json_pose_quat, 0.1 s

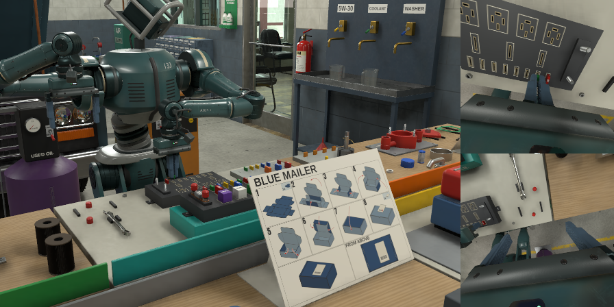R 336 -338 1125, 1 0 -100, -2 -100 0, 110. L 338 -42 914, 1 0 -100, -2 -100 0, 4. Base. Camera 1672 -718 1431, -79 53 -29, 56 83 0
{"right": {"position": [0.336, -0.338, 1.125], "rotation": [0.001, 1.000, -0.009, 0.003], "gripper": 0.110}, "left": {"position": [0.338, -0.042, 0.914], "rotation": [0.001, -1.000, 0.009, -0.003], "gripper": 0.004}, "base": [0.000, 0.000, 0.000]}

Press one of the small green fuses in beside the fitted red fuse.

{"left": {"position": [0.338, -0.042, 0.909], "gripper": 0.000}}
